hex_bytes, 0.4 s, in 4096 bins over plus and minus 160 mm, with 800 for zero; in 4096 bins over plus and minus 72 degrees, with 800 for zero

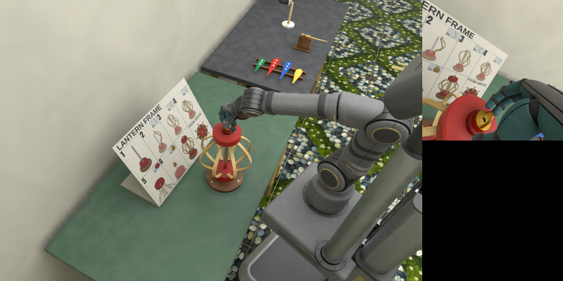R 57 752 694, 0 100 0, -42 0 91, 37, tips 12 14 105, 20 64 105, 5 64 105. Base. Camera 1066, 0 77 64, 100 0 0

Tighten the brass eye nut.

7FB78980180A8027FF89F800800800800800800800800800800800800
